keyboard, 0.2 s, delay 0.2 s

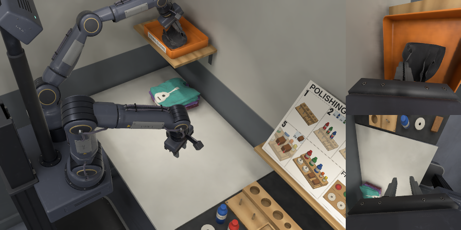R 56 1073 868, 7 97 21, -59 21 -78, 34. L 56 984 1531, 43 86 28, -72 51 -47, 3. Base. Camera 1404, 2 72 70, 100 -3 0

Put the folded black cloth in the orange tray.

L> d7 f5 w5 l1 z2
